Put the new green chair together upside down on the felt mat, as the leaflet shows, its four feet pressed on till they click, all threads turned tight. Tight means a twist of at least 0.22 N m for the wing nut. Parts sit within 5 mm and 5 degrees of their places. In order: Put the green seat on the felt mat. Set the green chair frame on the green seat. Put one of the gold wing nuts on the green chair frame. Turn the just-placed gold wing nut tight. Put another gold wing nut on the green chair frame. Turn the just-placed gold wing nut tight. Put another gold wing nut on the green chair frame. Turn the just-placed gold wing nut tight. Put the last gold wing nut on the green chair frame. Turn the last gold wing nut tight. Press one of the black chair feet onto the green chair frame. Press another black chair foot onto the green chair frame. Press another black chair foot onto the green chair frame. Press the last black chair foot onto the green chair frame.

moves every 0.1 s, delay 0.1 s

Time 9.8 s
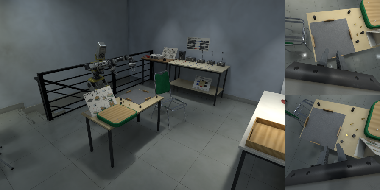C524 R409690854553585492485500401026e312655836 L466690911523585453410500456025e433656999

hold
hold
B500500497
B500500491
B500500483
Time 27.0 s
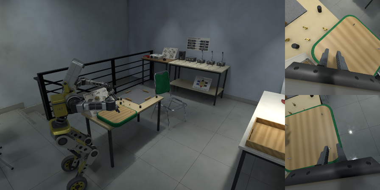C524 R434739668536585539574500433026e433672578 L417739750552585493488500401025e318677748

R487534507500503500500e499519518 L494534512500503500500
R490523504 L496523508
R495512502 L498511503
L499504501
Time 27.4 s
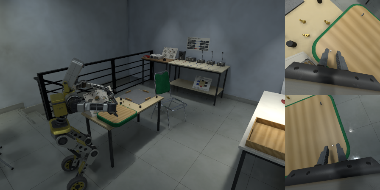C524 R429752671537585538572500430026e433681587 L415753755552585491484500401025e318684747

hold
R500499500
R500501501 L501501500
R502507503 L503506500
R504513504 L505513500
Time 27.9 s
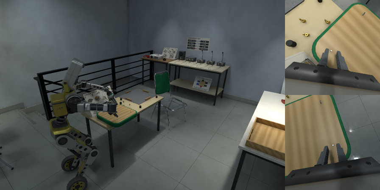C524 R429753671537585538572500431026e433681587 L415753755552585492484500401025e318685747

R505517505 L506517500
R505517505 L507517499
R504516505 L506516499
R504513504 L505513500
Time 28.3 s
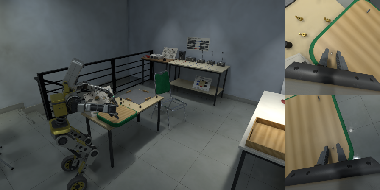C524 R431761674537585538572500431026e432686589 L418760755552585491484500401025e322688746

R502508502 L503508500
hold
hold
R500500500500500500474 L499500500500500500475
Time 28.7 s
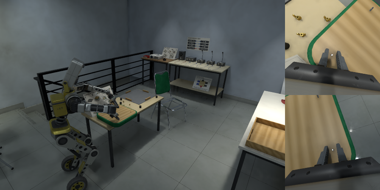C524 R432763674537585538572500431026e432688591 L419763755552585491484500401025e324691744

hold
hold
hold
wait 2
R501489500e502491498 L501490499
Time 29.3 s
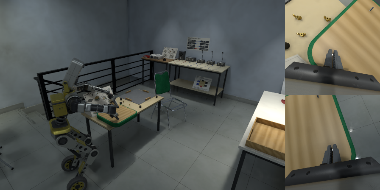C524 R432763674537585538572500430005e432688591 L419763755552585492484500401005e324691744

R501479499e503484497 L502479499
R503470499 L503469499
R503467498 L502467498
R505468497501499499500 L501468497500499499500
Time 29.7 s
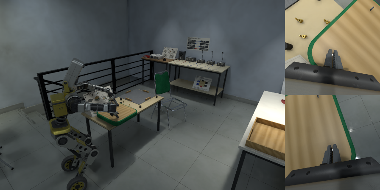C524 R432757674536585537572500431005e432683589 L419757754552585492484500401005e323687746

R506469496501498499500 L500468496500498499500
R512464493501496500500 L499463491500496499500
R516457491500494500500e500473478 L499457488500494499500e494488504
R520452489501492499500e498471476 L498452484500492499500e492476504
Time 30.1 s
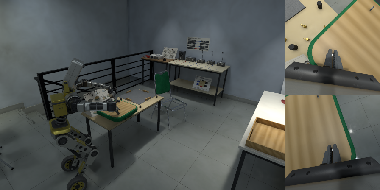C524 R437740672534585539575500434005e433672581 L419740751552585494489500401005e319679748

R522452489501491499500e497475473 L497451482500491500500e493469501
R523451489501490500500e496480475 L497450481500490500500e497473499
R523451489500490500500e495483478 L497452480500491500500e497477499
R522451490501491499500e495485482 L497452480500491499500e500478497
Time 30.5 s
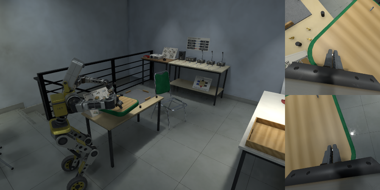C524 R445722667529585543583501444005e432664572 L418722744552585501502500400005e318669748

R522451490501491499500e495487486 L497451480500491499500e502477496
R522452490500491499500e496489491 L498452479500491499500e504478495
R521455491501491499500e497490495 L498455480500491500500e508478493
R516464493501493499500e498492498 L499464484500493500500e505482494
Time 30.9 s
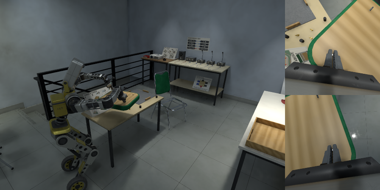C524 R455701663523585547590500456005e430658566 L417702735552585508516500401005e318659747

R510475495501495499500e499494500 L499475489500496499500e504487495
R504486498 L499486495500498499500
R501494499
R500498500500500500500 L499498499500500500500
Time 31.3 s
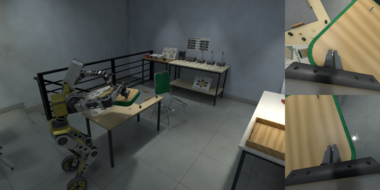C524 R460690661519585549593500464005e429656566 L417690730552585512523500403005e320654745

hold
L499498500
hold
R499498499
hold
R499497498 L499497499
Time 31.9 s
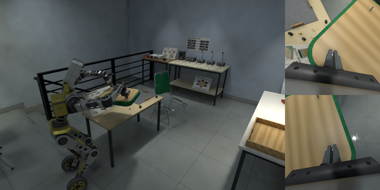C524 R460691661519585549593500464005e429656566 L417691730551585512523500403005e320654745

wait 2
R499498499
hold
B500500501
B500500505
B499500512
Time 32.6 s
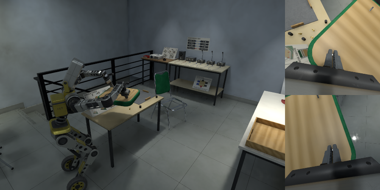C524 R460691661519585549593500464005e430656566 L417690730551585512523500403005e320653744

B499500519
B498500525
R499497500 L498498500 B498500530
B498500536
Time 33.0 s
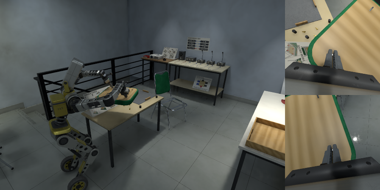C524 R458691668516585550595500469005e432656571 L411690735551585515529500404005e313653744

R499497500 L498497500 B498500541
R499498500 B497500547
B497500552
B497500556
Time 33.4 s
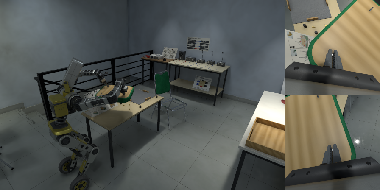C524 R448691688509585552599500483005e438656591 L392690747548585522543500410005e291654741

L499498500 B496500560
B496499565
R499497499 B496499569
B496500572
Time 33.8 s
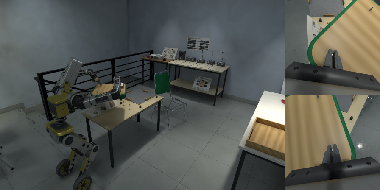C524 R434691707500585553600500500005e440656607 L369690756544585530557500418005e273654735

R499497499 B496500575
L498497499 B496500578
B495500579
B495500581
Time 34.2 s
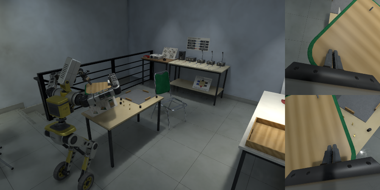C524 R409691731488585551597500523005e438656635 L334690763536585539574500433005e247654720

B495499582
B495499583
B495500583
R500497499 B495500582
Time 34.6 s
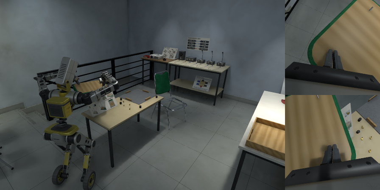C524 R377691749475585547588500547005e430656663 L297690761524585547589500454005e223654697

B496499581
B496499581
B495500579
B495500577
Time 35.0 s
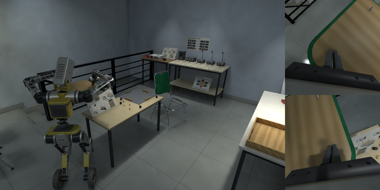C524 R342691758464585539574500568005e414656689 L261690749512585551598500478005e205654669

B496500574
B496500571
R501498499 B496500568
B496499564
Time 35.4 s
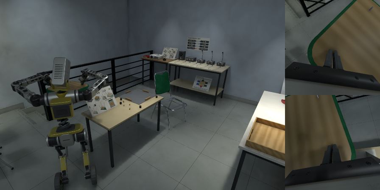C524 R308691758456585529556500583005e394656707 L231690731500585553600500501005e196654640

B497499560
B497500555
B497500550
R502497499 B497500545
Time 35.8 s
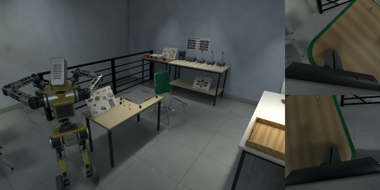C524 R281691753452585521539500592005e376656719 L211690712490585552598500520005e193654615

L501497500 B498500540
B498500535
L500498500 B498500529
B499500522
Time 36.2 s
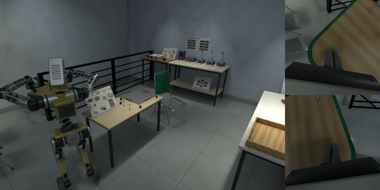C524 R264691746449585514527500596005e362656725 L199690697483585550595500532005e194654599

B499500516
R502498500 L501498500 B499500511
hold
hold
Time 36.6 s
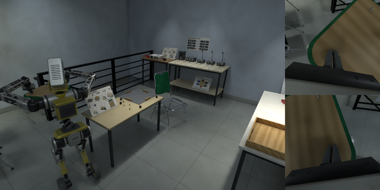C524 R257691743449585512522500598005e356656727 L195690690481585549593500537005e196654592

hold
hold
hold
B501500500
B506500500
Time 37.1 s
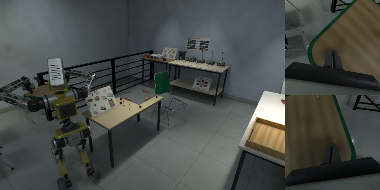C524 R257691743449585512522500598005e356656727 L195690690480585549593500538005e196654592

B514500500
B523500501
B530500501
B537500501
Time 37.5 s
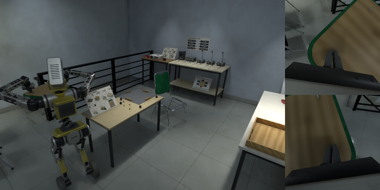C524 R252690748448585512522500598005e352656731 L190690695480585549593500538005e192654596

B543500501
B549500501
B554500501
B558500501
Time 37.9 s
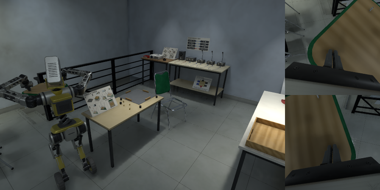C524 R237690766448585511522500598005e336656750 L175690713480585549592500538005e176654615

B562500501
B565500501
B567500501
B569500501
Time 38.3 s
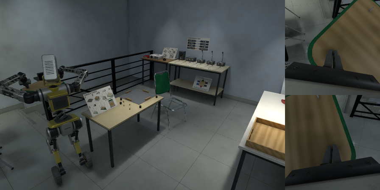C524 R220691785448585511521500598005e322656767 L158690731480585549592500538005e162654631

B569500501
B569500502
B567500502
B565500501
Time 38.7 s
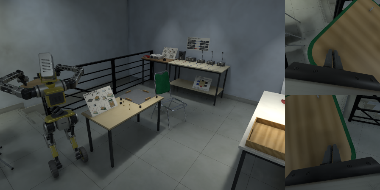C524 R199691808448585511521500598005e301656790 L138690754480585549592500539005e142654654

B562500501
B558500501
B553500501
B548500501
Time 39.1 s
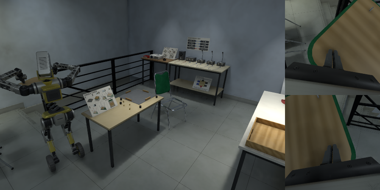C524 R181691829448585511521500598005e282656812 L120691775480585549592500539005e124654674

B542500501
B536500501
B529500500
B521500500
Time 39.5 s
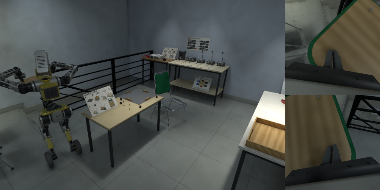C524 R169691842448585511520500598005e269656826 L108691788480585549592500539005e111654689

B513500500
B506500500
hold
hold
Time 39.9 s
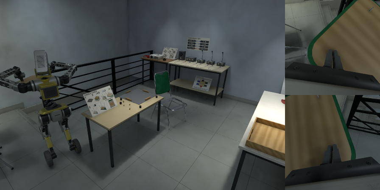C524 R166691846448585511520500598005e265656831 L105691792480585549592500539005e107654694

hold
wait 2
B501500499
B504500496
B508500492
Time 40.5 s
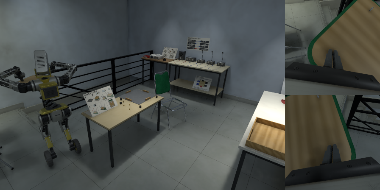C524 R166690846448585511521500598005e265656831 L105690792480585549592500539005e106654695

B511500488
B514500485
B518500482
B522499479
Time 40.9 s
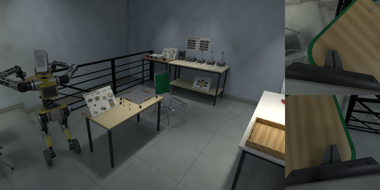C524 R168690853449585513525500597005e266656834 L104690803482585550594500535005e102654705

L501498500 B524499475
R502498500 B527499472
B530499469
B534499465
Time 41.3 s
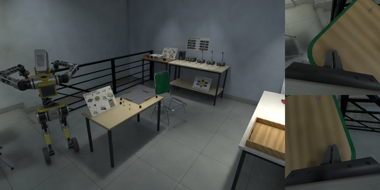C524 R172690866450585517532500595005e269656838 L105690819486585551596500528005e096654719

B537499462
B540499459
B542498457
B545498454
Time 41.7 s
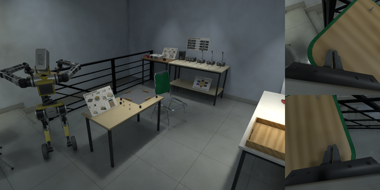C524 R181691885452585523543500590005e273656846 L108690847492585552599500516005e088654748

L501498500 B547498451
B550498448
R501498499 B553497446
B555497443
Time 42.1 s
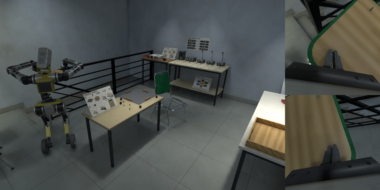C524 R197691910457585531559500581005e282656857 L120690886501585553600500498005e081654796

B557497441
B559497439
B562496437
B564496435
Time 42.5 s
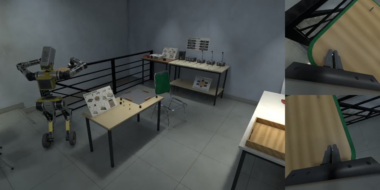C524 R220691934464585539573500568005e293656865 L139691925511585552598500479005e084654844

B565496433
R501497499 B566496431
B568496430
B569495429
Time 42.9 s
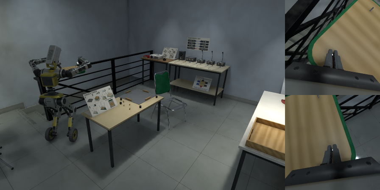C524 R246691953472585545584500554005e303656871 L165690959521585549592500461005e094654883

B570495427
B571495426
B572495425
B573495425
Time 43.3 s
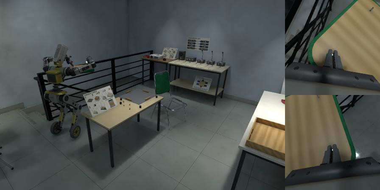C524 R282691968482585550594500533005e319656876 L204691993531585543581499442005e118654935

B574495424
B574495424
L500497499 B574495424
B574495423
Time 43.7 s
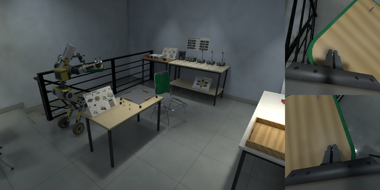C524 R327691976496585553600500507005e340656877 L259691999541585533563499422005e165654992

B574495423
B574495424
B574495424
B573495424
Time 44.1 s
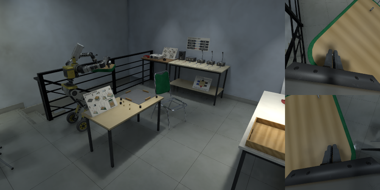C524 R363691974507585552599500486005e353656874 L305690999547585523545500411005e201653999

B573495425
B572495426
R499498499500501500500 B571495427
B569495428
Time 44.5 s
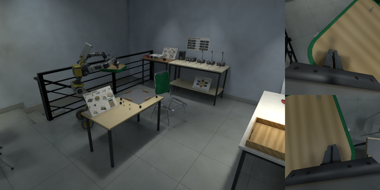C524 R401691962519585549593500463005e368656868 L359691999551585512523500403005e255653999

B568496430
B567496431
B566496433
B564496434
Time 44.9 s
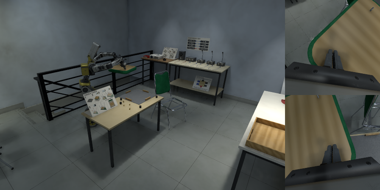C524 R434691944530585543583500444005e381656858 L407691999553585500502500400005e310653999

B562496436
B560497438
B558497440
B555497443
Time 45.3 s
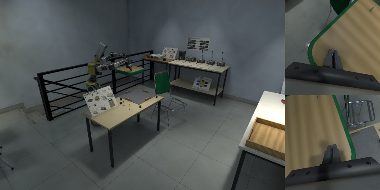C524 R462691918538585536568500427005e393656845 L453691999551585489480500402005e372653999

L498497500 B553497445
B551498447
B549498450
B546498453
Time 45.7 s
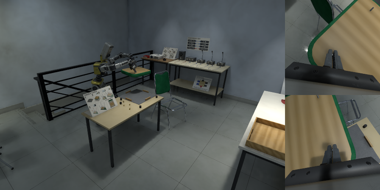C524 R477691898543585530557500418005e398656837 L480691979549585482466500406005e403653999

B543498455
R499497500 B540498458
B538499462
B535499465
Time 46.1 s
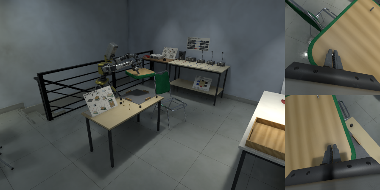C524 R488691877547585524545500411005e402656827 L502690958546585475453500412005e436653999

B531499467
L498497501 B528499470
B525500474
R499498501 B522500478
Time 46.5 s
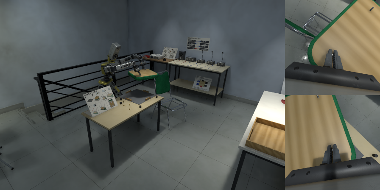C524 R495691862549585519536500407005e404656820 L516690940544585471445500417005e459653999

B519500481
B516500484
R499497501500499500500 L499497501 B512500487
B508500491
